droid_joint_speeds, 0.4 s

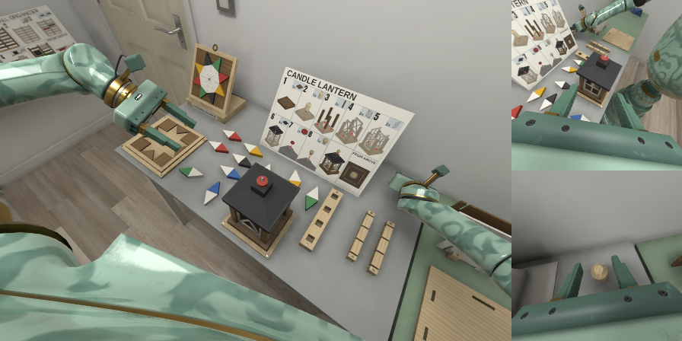R joints 52 29 -78 57 5 -46 -74, 657 -311 854, 81 -22 -54, -26 -97 1, 52. L joints 57 88 -65 109 -61 73 -104, 371 305 1109, 7 -81 -58, -100 -8 -1, 66. Torso joints 419. Base. Head 21 54. Camera 109 27 1446, 55 21 -81, 36 -93 0

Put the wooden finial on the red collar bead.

[-0.01, -0.10, -0.01, -0.21, -0.16, 0.13, 0.07, 0.53, 0.00, 0.00, 0.00, 0.00, 0.00, 0.00, 0.00, 0.40, 0.000, 0.000, 0.000, 0.000, 0.00, 0.00]
